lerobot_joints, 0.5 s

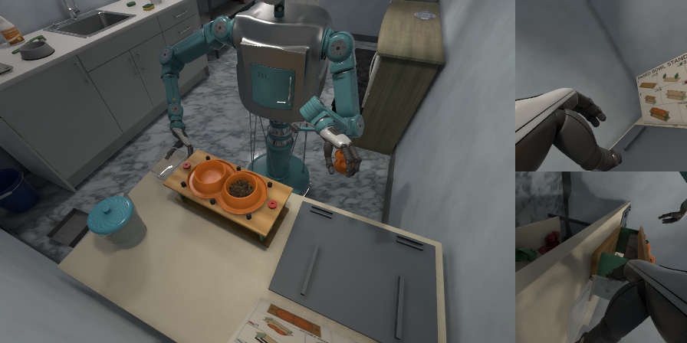R joints 41 65 -67 101 -45 0 36, 543 -274 54, 85 -5 -52, 7 100 2, 94, tips 15 -10 123, 21 101 125, 4 96 126. L joints 24 25 -17 130 -39 -98 64, 512 369 240, 53 36 -77, -37 -72 -59, 52, tips 15 -13 124, 21 -80 125, 4 -80 125. Torso joints 278. Base. Camera 1029 344 787, -59 -28 -76, -41 91 -3
{"right_j1.pos": 41.0, "right_j2.pos": 64.6, "right_j3.pos": -66.6, "right_j4.pos": 101.2, "right_j5.pos": -44.7, "right_j6.pos": -0.5, "right_j7.pos": 36.2, "right_grip.pos": 98, "right_thumb_x.pos": 14.6, "right_thumb_y.pos": -10.4, "right_thumb_z.pos": 123.1, "right_index_x.pos": 20.7, "right_index_y.pos": 100.7, "right_index_z.pos": 125.5, "right_middle_x.pos": 4.0, "right_middle_y.pos": 95.9, "right_middle_z.pos": 125.8, "left_j1.pos": 24.0, "left_j2.pos": 24.7, "left_j3.pos": -17.0, "left_j4.pos": 129.5, "left_j5.pos": -38.8, "left_j6.pos": -97.7, "left_j7.pos": 64.0, "left_grip.pos": 54, "left_thumb_x.pos": 14.8, "left_thumb_y.pos": -13.1, "left_thumb_z.pos": 124.3, "left_index_x.pos": 21.3, "left_index_y.pos": -80.0, "left_index_z.pos": 125.5, "left_middle_x.pos": 4.1, "left_middle_y.pos": -80.2, "left_middle_z.pos": 125.0, "t1.pos": 278.4, "forward.pos": 0.0, "left.pos": 0.0, "turn_left.pos": 0.0}

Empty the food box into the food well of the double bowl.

{"right_j1.pos": 36.9, "right_j2.pos": 62.9, "right_j3.pos": -62.4, "right_j4.pos": 99.6, "right_j5.pos": -45.8, "right_j6.pos": 0.7, "right_j7.pos": 35.0, "right_grip.pos": 82, "right_thumb_x.pos": 14.0, "right_thumb_y.pos": 4.3, "right_thumb_z.pos": 126.1, "right_index_x.pos": 20.2, "right_index_y.pos": 93.4, "right_index_z.pos": 127.2, "right_middle_x.pos": 4.4, "right_middle_y.pos": 83.7, "right_middle_z.pos": 124.8, "left_j1.pos": 24.0, "left_j2.pos": 24.7, "left_j3.pos": -17.0, "left_j4.pos": 129.5, "left_j5.pos": -38.8, "left_j6.pos": -97.7, "left_j7.pos": 64.0, "left_grip.pos": 54, "left_thumb_x.pos": 14.8, "left_thumb_y.pos": -13.5, "left_thumb_z.pos": 124.2, "left_index_x.pos": 21.5, "left_index_y.pos": -79.8, "left_index_z.pos": 125.4, "left_middle_x.pos": 4.1, "left_middle_y.pos": -79.5, "left_middle_z.pos": 124.9, "t1.pos": 278.5, "forward.pos": 0.1, "left.pos": 0.0, "turn_left.pos": 0.0}
